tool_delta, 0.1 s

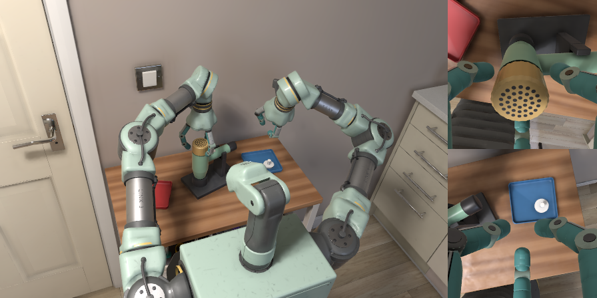R 194 754 993, -11 88 46, 92 27 -30, 30, tips 0 -23 146, 20 11 147, -20 11 147. L -26 817 951, 0 100 0, 44 0 90, 64, tips 0 40 146, 35 -20 146, -35 -20 146. Base. Camera 1821, 4 66 75, 100 -6 0

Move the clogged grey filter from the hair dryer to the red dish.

R500500500500500500501t500500500i501501499m499501499 L498500499500500573501t500499500i500500500m499500500
